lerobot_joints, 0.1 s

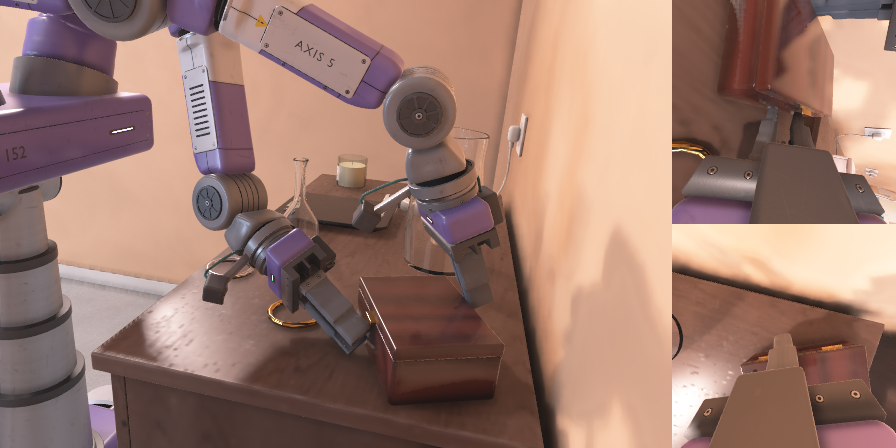R joints -3 88 -7 30 -5 42 -20, 716 -78 69, 37 17 -91, 40 -91 0, 0. L joints -31 90 -14 82 11 -44 53, 590 -143 28, 81 -35 -48, 19 -61 77, 20. Torso joints 326. Camera 681 -634 324, -22 92 -32, 97 25 6
{"right_j1.pos": -3.4, "right_j2.pos": 87.5, "right_j3.pos": -7.3, "right_j4.pos": 29.8, "right_j5.pos": -5.0, "right_j6.pos": 41.6, "right_j7.pos": -20.1, "right_grip.pos": 0, "left_j1.pos": -31.1, "left_j2.pos": 90.0, "left_j3.pos": -13.8, "left_j4.pos": 82.2, "left_j5.pos": 11.1, "left_j6.pos": -43.9, "left_j7.pos": 53.1, "left_grip.pos": 21, "t1.pos": 325.9}

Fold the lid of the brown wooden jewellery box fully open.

{"right_j1.pos": -2.8, "right_j2.pos": 89.0, "right_j3.pos": -7.9, "right_j4.pos": 29.2, "right_j5.pos": -5.4, "right_j6.pos": 44.3, "right_j7.pos": -19.8, "right_grip.pos": 0, "left_j1.pos": -30.1, "left_j2.pos": 90.2, "left_j3.pos": -14.9, "left_j4.pos": 79.8, "left_j5.pos": 11.3, "left_j6.pos": -43.6, "left_j7.pos": 52.6, "left_grip.pos": 22, "t1.pos": 325.6}
